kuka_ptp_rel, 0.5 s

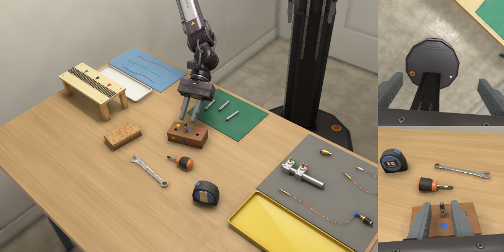R joints 12 72 -52 101 14 -34 80, 564 -423 886, 84 -20 -50, -24 -97 0, 28. L joints 138 2 -108 118 -51 35 -149, 302 -60 1090, 0 0 -100, 0 -100 0, 110. Torso joints 778. Camera 1491 -194 1755, -70 -17 -69, -16 98 -8

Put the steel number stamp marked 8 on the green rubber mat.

R: PTP_REL {A1 0.14, A2 -4.03, A3 -0.89, A4 -4.92, A5 1.71, A6 2.31, A7 -2.37}
R: GRIP(28.1)
L: PTP_REL {A1 0.01, A2 0.02, A3 0.04, A4 0.07, A5 0.00, A6 -0.02, A7 0.05}
